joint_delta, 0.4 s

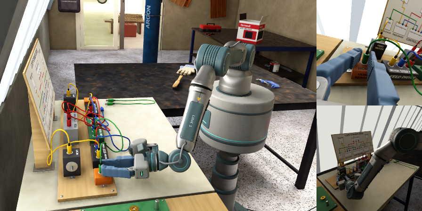R joints -54 76 71 -114 69 -31, 651 503 65, 99 -8 -10, -8 -100 1, 20. Torso joints 250. Base. Camera 630 1396 655, -15 -91 -38, -99 13 7

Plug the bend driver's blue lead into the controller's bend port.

R452437606545523556500 B500500500
